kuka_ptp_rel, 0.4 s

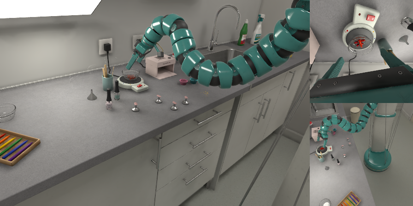R joints 79 13 -25 26 -37 -37 -32, 440 -727 119, 34 -37 -86, 73 68 0, 110. Torso joints 761. Camera 840 279 497, -41 -78 -48, -90 43 7

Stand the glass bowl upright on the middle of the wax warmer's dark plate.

PTP_REL {A1 0.44, A2 0.40, A3 -2.45, A4 0.54, A5 -5.67, A6 -0.73, A7 -2.54}
